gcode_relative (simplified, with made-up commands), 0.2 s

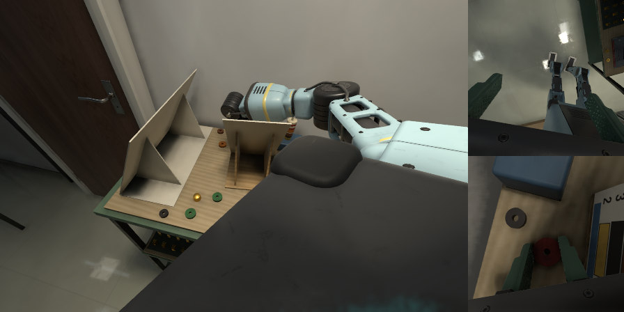R 464 -542 27, -23 -37 -90, -84 55 -1, 33. L 259 240 388, 0 0 -100, 0 -100 0, 110. Base. Head -46 46. Camera 114 -57 556, 49 -50 -71, -72 -70 0

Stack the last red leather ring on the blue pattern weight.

T1 G91 G1 X0.0 Y0.0 Z0.0 A0.0 B0.0 C0.0 S30.9
